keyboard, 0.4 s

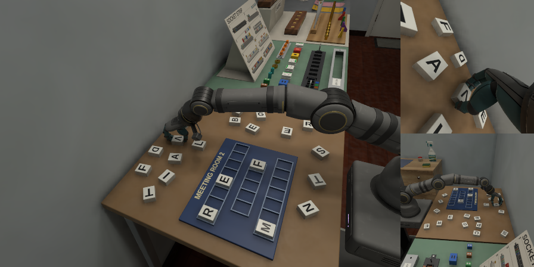R -109 540 606, 6 97 25, -97 0 22, 34, tips 12 17 104, 18 63 105, 4 64 105. Base. Camera 556, -4 65 76, 100 6 0

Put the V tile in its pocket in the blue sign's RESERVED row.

> d2 r22 s3 q2 x15 thumb 0 -7 4 index 0 6 3 middle -1 3 1
